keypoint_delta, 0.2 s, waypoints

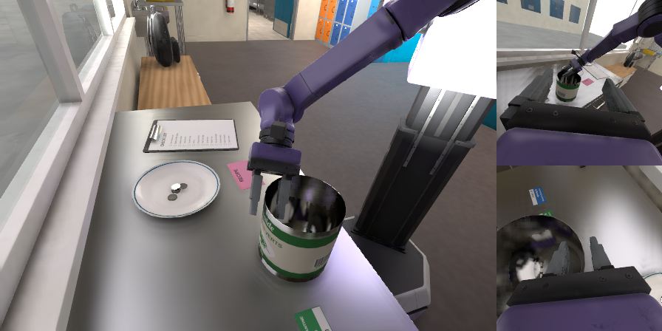R 52 361 338, -11 68 -72, -99 -15 2, 41. L 424 142 217, -89 7 45, 45 -5 89, 94. Camera 1257, 3 60 80, 100 -5 0

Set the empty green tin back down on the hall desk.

R500499501516502498483497499 L500500500
